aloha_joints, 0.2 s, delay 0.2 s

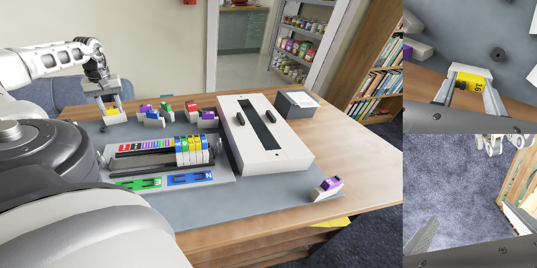R joints 10 121 17 111 -50 101 -153, 298 -358 300, 0 0 -100, 0 100 0, 110. L joints 81 106 -87 73 -86 85 -144, 217 689 61, 1 0 -100, -94 35 -1, 42. Torso joints 378. Base. Head 49 40. Camera 96 64 411, 51 58 -64, 75 -66 0
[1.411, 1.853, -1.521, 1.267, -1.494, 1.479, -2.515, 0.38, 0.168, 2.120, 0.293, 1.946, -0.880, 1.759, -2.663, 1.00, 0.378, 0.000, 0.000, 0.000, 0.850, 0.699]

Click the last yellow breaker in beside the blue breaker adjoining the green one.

[1.409, 1.861, -1.467, 1.287, -1.510, 1.529, -2.493, 0.26, 0.169, 2.119, 0.292, 1.946, -0.881, 1.759, -2.664, 1.00, 0.378, 0.000, 0.000, 0.000, 0.848, 0.699]
